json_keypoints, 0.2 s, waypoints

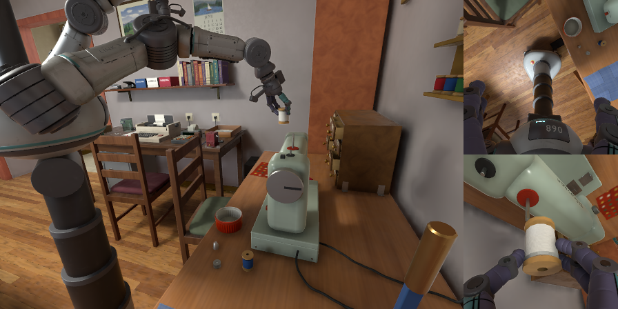R 528 -226 1129, 51 -6 -86, 11 99 0, 23, tips 0 -18 96, 8 17 97, -8 16 97. L 324 40 1332, 0 0 -100, 0 -100 0, 83, tips 0 50 96, 8 -49 97, -8 -49 97. Camera 64 -642 1213, 54 78 -32, 81 -58 -5
{"right": {"points": [466.3, -219.5, 1232.0, 525.6, -247.5, 1129.3, 530.4, -204.7, 1129.4], "thumb": [0.0, -17.6, 96.0], "index": [7.6, 17.1, 96.5], "middle": [-7.6, 16.5, 96.6]}, "left": {"points": [324.0, 40.1, 1452.0, 323.9, -11.4, 1332.0, 323.9, 91.8, 1332.1], "thumb": [0.0, 50.0, 96.0], "index": [7.6, -49.3, 96.7], "middle": [-7.6, -49.3, 96.7]}}

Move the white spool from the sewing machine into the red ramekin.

{"right": {"points": [425.5, -189.1, 1233.7, 485.5, -209.7, 1130.9, 488.7, -182.1, 1131.0], "thumb": [0.0, -2.3, 90.8], "index": [7.6, 6.1, 93.5], "middle": [-7.6, 4.4, 92.6]}, "left": {"points": [323.6, 40.4, 1452.1, 323.6, -11.2, 1332.1, 323.6, 92.0, 1332.1]}}
